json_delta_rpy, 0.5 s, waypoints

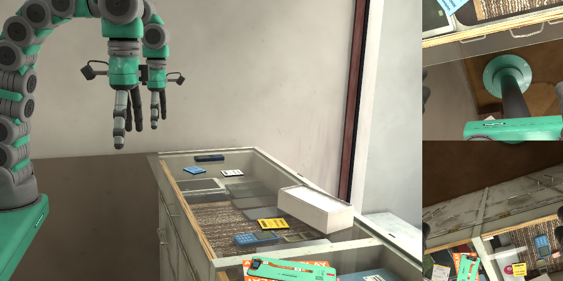R 455 -279 1189, 0 0 -100, 14 99 0, 126, tips 0 -75 146, 12 74 147, -12 74 147. L 520 116 1141, 0 0 -100, -14 -99 0, 126, tips 0 75 145, 12 -74 147, -12 -74 147. Camera 503 -1065 1361, 15 96 -24, 99 -15 1

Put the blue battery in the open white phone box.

{"right": {"position": {"x": 11.1, "y": 28.0, "z": -9.6}, "grip": 0.86, "thumb": {"thumb_x": 0.0, "thumb_y": 12.2, "thumb_z": 0.1}, "index": {"index_x": 0.0, "index_y": -11.7, "index_z": 0.1}, "middle": {"middle_x": 0.0, "middle_y": -11.7, "middle_z": 0.1}}, "left": {"position": {"x": -19.2, "y": 22.6, "z": -0.3}}}
